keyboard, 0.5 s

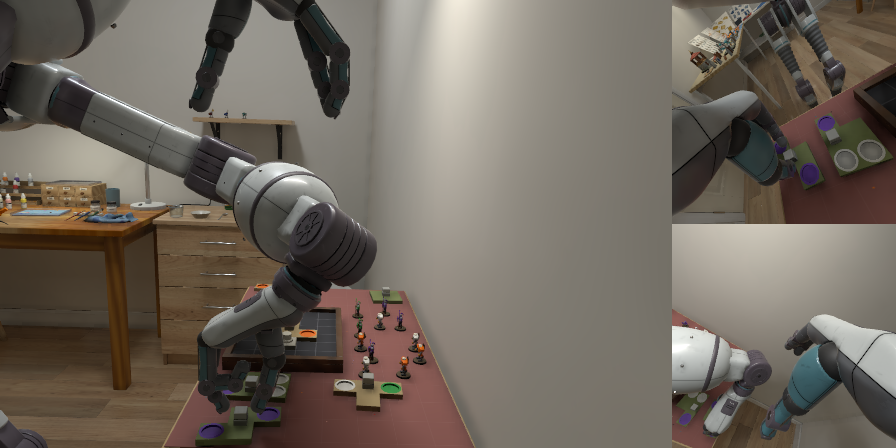R -77 -33 530, 0 100 0, 100 0 1, 119, tips 21 -14 152, 30 130 154, 6 130 155. L -117 357 573, -1 100 0, 100 1 7, 13, tips 22 -34 153, 23 -82 155, 9 -54 93. Base. Camera 1181, 1 19 98, 100 -3 0

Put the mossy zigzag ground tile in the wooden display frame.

L> f9 x1 thumb 0 -2 0 index 0 1 0
